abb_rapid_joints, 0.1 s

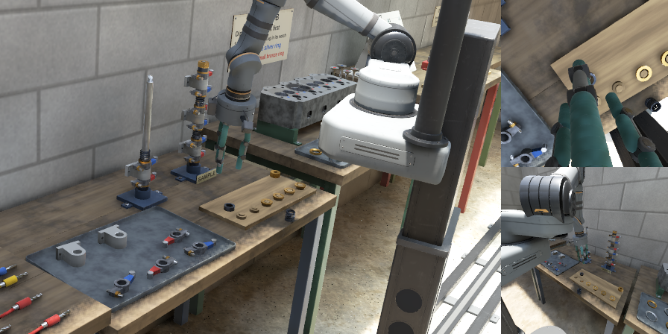R joints 78 -96 55 110 -42 17 52, 458 -84 144, 11 -13 -99, -4 -99 12, 56. Torso joints 838. Base. Camera -172 1478 812, 31 -87 -37, -92 -38 12
MoveAbsJ [78.0,-95.7,55.0,110.0,-42.0,16.5,52.2], vmax, fine, tool0;
g_MoveTo 56.2;
Set_torso [838.1];
Set_base [0.0,0.0,0.0];

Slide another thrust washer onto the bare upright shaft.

MoveAbsJ [80.9,-95.1,55.0,112.4,-37.7,14.8,55.0], vmax, fine, tool0;
